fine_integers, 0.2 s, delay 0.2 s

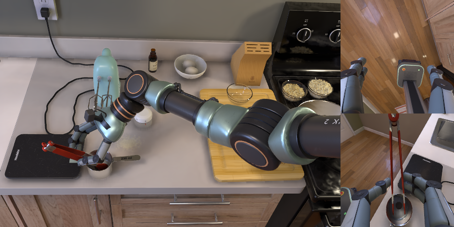R 664 -275 110, 42 60 -67, 86 -50 9, 23, tips 0 -20 145, 12 19 146, -12 20 146. L 545 237 114, 0 0 -100, 0 -100 0, 126, tips 0 75 145, 12 -74 147, -12 -74 147. Camera 262 102 832, 28 -62 -73, -88 -47 6
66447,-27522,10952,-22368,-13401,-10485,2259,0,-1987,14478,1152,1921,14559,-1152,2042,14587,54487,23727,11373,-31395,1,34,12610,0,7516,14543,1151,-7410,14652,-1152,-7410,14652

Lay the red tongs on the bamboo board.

66485,-27210,15212,-22370,-13402,-10477,445,0,-1287,14278,1151,1421,14459,-1152,1442,14487,54468,23743,11378,-31397,2,16,12610,0,7516,14543,1152,-7410,14652,-1151,-7410,14652
